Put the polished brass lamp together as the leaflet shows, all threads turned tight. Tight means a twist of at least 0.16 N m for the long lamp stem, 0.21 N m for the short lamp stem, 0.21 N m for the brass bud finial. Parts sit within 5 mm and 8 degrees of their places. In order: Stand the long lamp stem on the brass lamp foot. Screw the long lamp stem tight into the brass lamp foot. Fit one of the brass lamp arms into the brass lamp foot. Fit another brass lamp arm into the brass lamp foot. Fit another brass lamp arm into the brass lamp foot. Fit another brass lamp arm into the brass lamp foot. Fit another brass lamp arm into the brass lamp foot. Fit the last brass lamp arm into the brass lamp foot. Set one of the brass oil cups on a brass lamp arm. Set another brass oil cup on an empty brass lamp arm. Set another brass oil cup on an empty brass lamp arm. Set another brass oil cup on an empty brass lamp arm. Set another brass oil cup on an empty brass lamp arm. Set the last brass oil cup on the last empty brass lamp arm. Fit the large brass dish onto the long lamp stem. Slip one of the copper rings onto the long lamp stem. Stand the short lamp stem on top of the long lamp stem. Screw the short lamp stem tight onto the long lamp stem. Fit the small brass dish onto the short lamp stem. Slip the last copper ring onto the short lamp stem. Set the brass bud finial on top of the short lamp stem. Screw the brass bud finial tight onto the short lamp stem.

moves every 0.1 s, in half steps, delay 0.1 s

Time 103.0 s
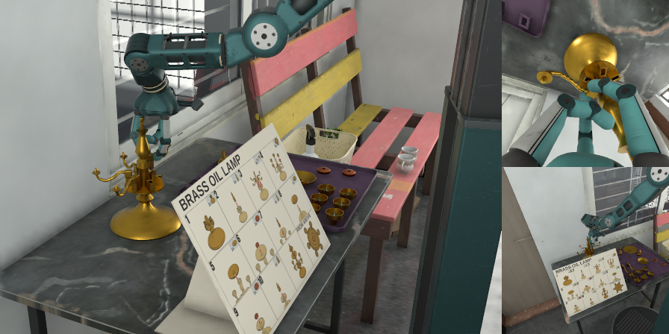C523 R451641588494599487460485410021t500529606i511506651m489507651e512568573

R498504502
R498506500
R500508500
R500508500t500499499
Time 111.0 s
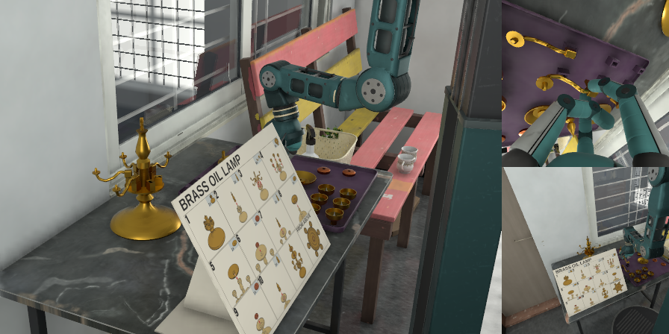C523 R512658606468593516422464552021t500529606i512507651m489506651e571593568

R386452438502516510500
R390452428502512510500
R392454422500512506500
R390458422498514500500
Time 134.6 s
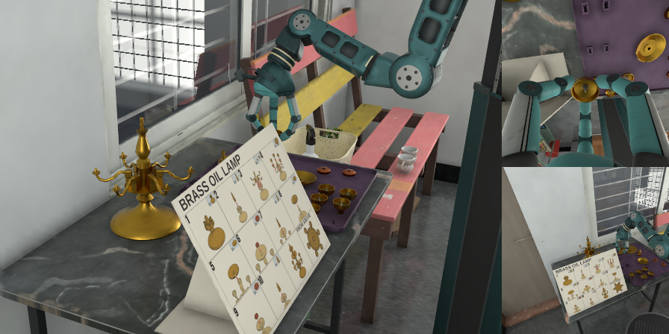C523 R515627592501600498589500546036t500473652i523513652m477513651e587586571

R381456467501532503500
R380468465500534504500i491493496m508494497
R382476465501534507500i491493496m508494497
R403486471501526507500i491493496m508494497
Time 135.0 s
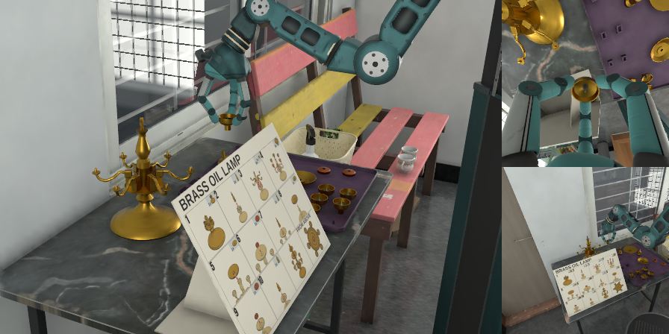C523 R489617585499600499597501524036t500473652i523513652m477513651e567579572

R430492481501518507500i491493496m508494497
R464498492500510504500i491493496m508494497
Ri491493496m508494497
Ri491493496m508494497
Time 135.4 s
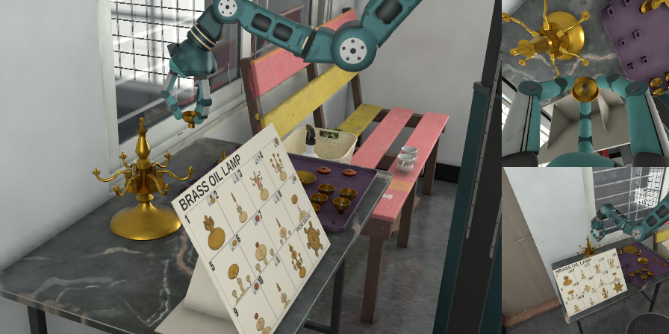C523 R473615581496600500599504509036t500473652i523513652m477513652e556573571

Ri491493496m508494497
Ri491493496m508494497
Ri491493496m508494497
Ri491493496m508494497
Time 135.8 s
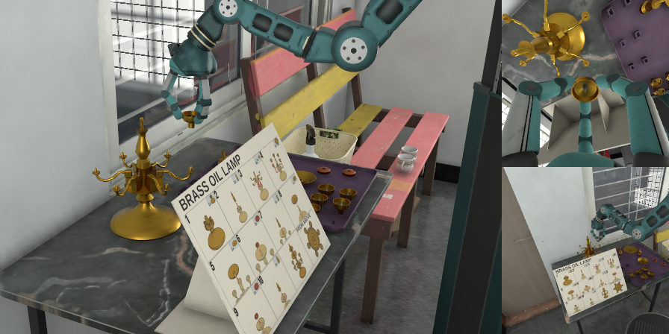C523 R473615581495600500599505509036t500473652i523513652m477513652e557573571

Ri491493496m508494497
R503500499i491493496m508494497
Ri491493496m508494497
Ri491493496m508494497
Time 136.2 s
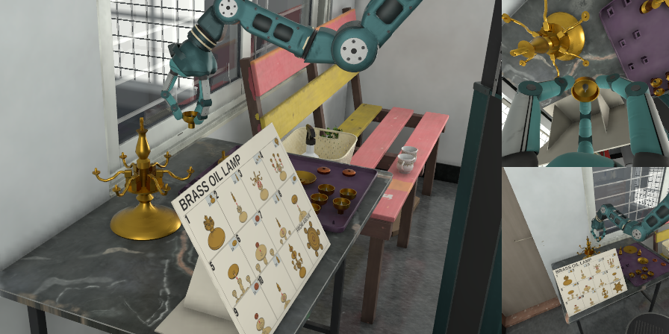C523 R473615581495600500599505509037t500473652i523513652m477513652e557573571

R500500500i491493496m508494497
R500504500i491492496m508494497
R500518500i492492496m508494497e500518500
R500534500i492492496m508494497e500536500
R500546500i492492496m508494497e500546500
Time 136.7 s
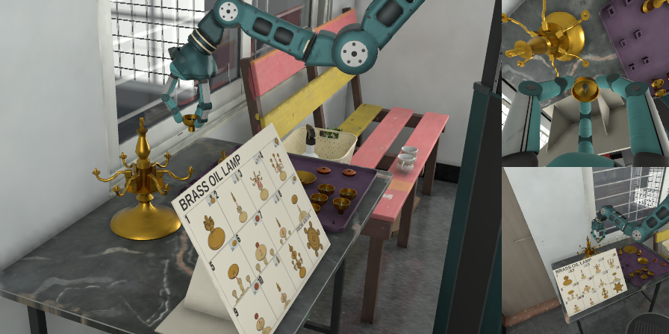C523 R473618581495600500599505509037t500473652i523513652m477513652e557574571

R497552501i492492496m508493497e502546501
R500552500i492492496m508493497e502546501
R500544500i492492496m508493496e502544501
R500534500i492492496m508493496e500542500
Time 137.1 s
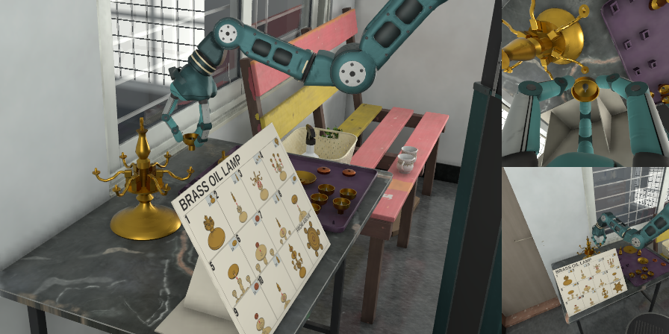C523 R473629581495600500599505509036t500473652i523513652m477513652e557584571

R500518500i492492496m508493496e497532501
Ri492492496m507493497
Ri492492496m507493497
Ri492492496m507493497
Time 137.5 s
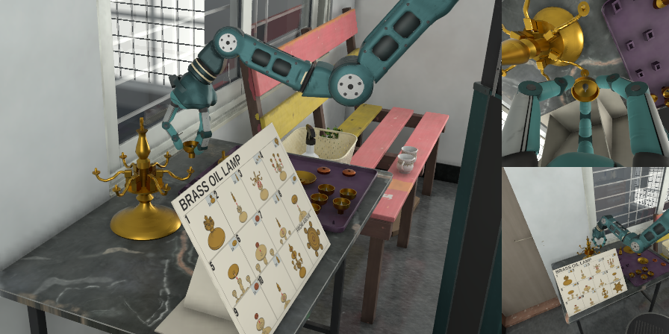C523 R473632581495600500599505509036t500473652i523513652m477513652e557591571

Ri492492496m507493496
Ri492492496m507493496
R500506500i492492496m507493496
R498514499t500508497i492492496m507493497
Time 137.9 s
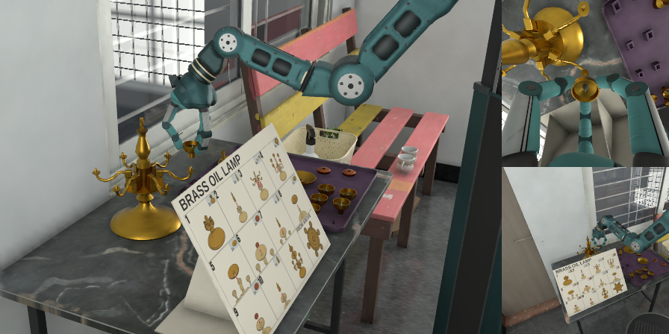C523 R473632581495600500599505509036t500473652i523513652m477513652e557591571

R499520497i492492496m507493497
R499520497i492492496m507493497
R498518499i492492496m507493497
R497512501i492492496m507493497
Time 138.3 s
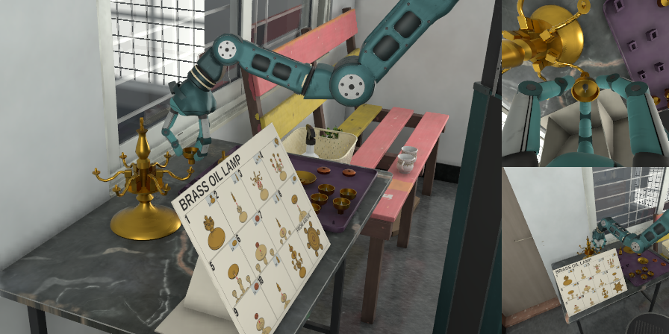C523 R473637581496600500599504509036t500473651i523513652m477513652e557591570

R500510500i492492496m507493497
R500510500i492492496m507493497
R500508500i492492496m507493497
Ri492492496m507493497
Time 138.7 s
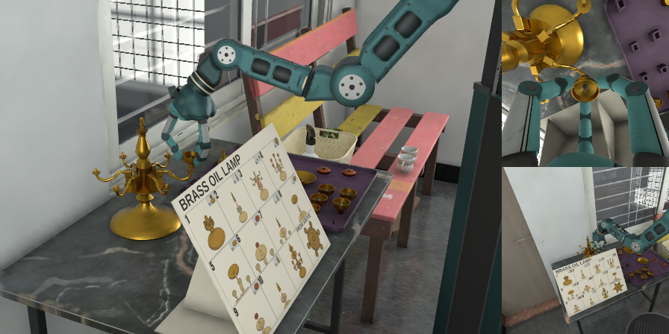C523 R473639581495600500599505509036t500474651i523513652m477513652e557591570

Ri492492496m507493497
Ri492492496m507493497
Ri492492496m507493497
Ri492492496m507493497
Ri492492496m507493497
Ri492492496m507493497
R500498500i492492496m507493497
Ri492492496m507493497
Ri492492496m507493497
Ri492491496m507493497
R500500500i492491496m507493497
R500504500i492491496m507493497
R500508500i492491496m507493497
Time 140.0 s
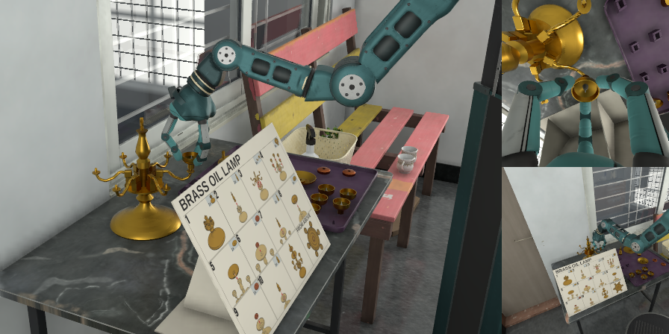C523 R473639581495600500599505509036t500474651i523513652m477513652e557591570

R500508500i492491496m507493497
R498506499i492491496m507493497
Ri492491496m507493497
Ri492491496m507493497
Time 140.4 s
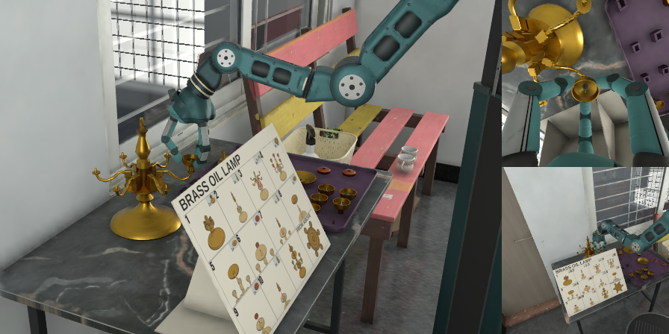C523 R473641581495600500599505509036t500474651i523513652m477513652e557591570

Ri492491496m507493497
Ri492491496m507493497
Rt500506498i495494497m505495498
Rt500502499i498498499m501499499
R500500500500502500500t500499500i501500500m499500500
Rt500498500i501501500m499501500
R501500498500502500500t500498500i502501500m499501500
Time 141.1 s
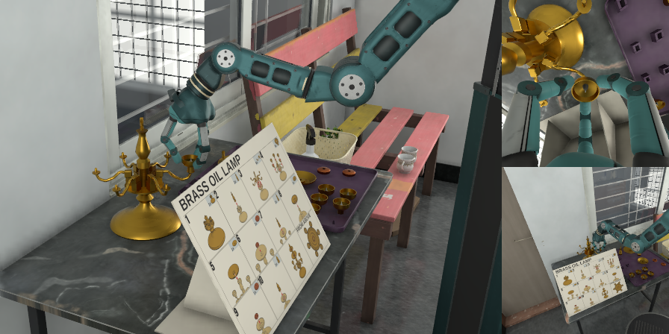C523 R472641581495600500600505509039t500472652i524514652m476514652e557591570

Rt500498500i502501500m498501500
R500496500t500496500i505503500m496502500
R502480501499500502500m496502500
R509464504499494502500t500497500m497502500
